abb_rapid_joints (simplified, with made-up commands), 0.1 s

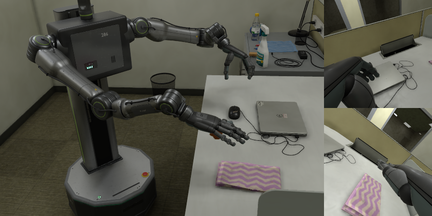R joints 64 -8 52 20 -61 -17, 856 125 889, 19 17 -97, 73 63 26, 31, tips 66 123 89, 31 166 121, 5 179 124, -20 166 123, -43 136 112. L joints 16 70 123 46 -85 82, 595 511 970, 29 -24 -93, -74 -67 -5, 90, tips 18 -2 148, 25 -110 149, 5 -109 149, -15 -111 145, -32 -108 129. Torso joints 643. Camera 1621 -595 1639, -74 47 -49, 57 82 -6
T_ROB_R: MoveAbsJ [63.8,-8.3,52.0,19.9,-60.8,-17.0], v10, fine, tool0;
T_ROB_R: g_MoveTo 31.4;
T_ROB_R: Set_thumb [65.9,123.4,88.9];
T_ROB_R: Set_index [30.9,166.0,120.8];
T_ROB_R: Set_middle [5.2,179.3,124.5];
T_ROB_R: Set_ring [-20.0,165.7,122.6];
T_ROB_R: Set_little [-43.3,136.4,112.5];
T_ROB_L: MoveAbsJ [16.4,70.2,123.1,46.3,-85.5,81.9], v10, fine, tool0;
T_ROB_L: g_MoveTo 89.6;
T_ROB_L: Set_thumb [18.0,-2.0,147.8];
T_ROB_L: Set_index [24.9,-109.5,149.0];
T_ROB_L: Set_middle [4.9,-109.4,149.1];
T_ROB_L: Set_ring [-14.8,-110.8,144.6];
T_ROB_L: Set_little [-32.3,-108.2,129.2];
Set_torso [643.4];

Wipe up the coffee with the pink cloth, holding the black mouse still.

T_ROB_R: MoveAbsJ [63.7,-8.3,51.9,19.9,-60.7,-17.1], v200, fine, tool0;
T_ROB_R: Set_thumb [66.2,123.4,88.8];
T_ROB_R: Set_index [31.0,166.7,120.3];
T_ROB_R: Set_middle [5.3,179.2,124.6];
T_ROB_R: Set_ring [-19.8,165.9,122.4];
T_ROB_R: Set_little [-43.6,137.8,111.1];
T_ROB_L: MoveAbsJ [16.3,70.0,122.9,46.2,-85.4,81.8], v200, fine, tool0;
T_ROB_L: g_MoveTo 89.5;
T_ROB_L: Set_thumb [18.1,-2.2,147.6];
T_ROB_L: Set_index [24.9,-109.7,148.7];
T_ROB_L: Set_middle [4.9,-109.6,149.1];
T_ROB_L: Set_ring [-14.8,-110.6,144.6];
T_ROB_L: Set_little [-33.3,-112.2,127.4];
Set_torso [618.2];
